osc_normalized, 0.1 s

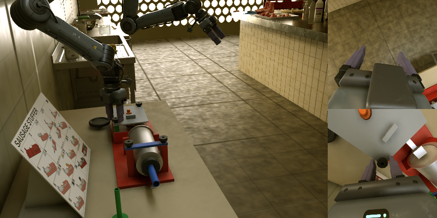R 150 -297 122, 0 0 -100, 98 -18 1, 39. L 466 275 347, 64 6 -77, -3 -99 -10, 94. Base. Camera 748 -1402 643, -31 88 -37, 95 32 -4

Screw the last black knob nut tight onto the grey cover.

[0.000, 0.000, 0.000, -0.001, -0.001, 0.009, 0.66, 0.000, 0.000, 0.000, 0.000, 0.000, 0.000, -1.00, 0.000, 0.000, 0.000]
